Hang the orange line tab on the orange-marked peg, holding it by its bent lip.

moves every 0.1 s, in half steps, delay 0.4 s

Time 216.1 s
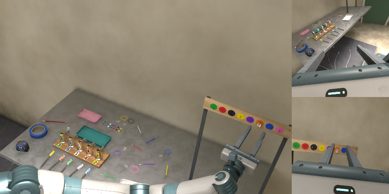C539 R613717472558479579581500441045e505778438 L297838505583550523524505403128e236825414

hold
hold
hold
hold
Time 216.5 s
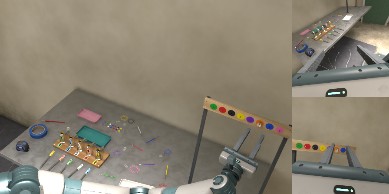C539 R611717468558479579581500441045e505779436 L297838505583550523524505403128e236825414

R504504505
hold
hold
hold
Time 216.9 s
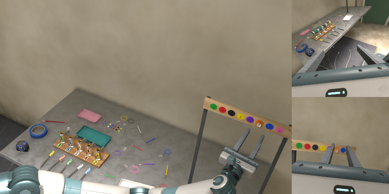C539 R611717468558479579581500441045e505779436 L298838505583550523524505403128e236825414

hold
hold
hold
hold
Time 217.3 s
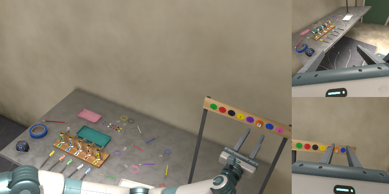C539 R611717468558479579581500441045e505779436 L298838505583550523524505403128e236825414

done
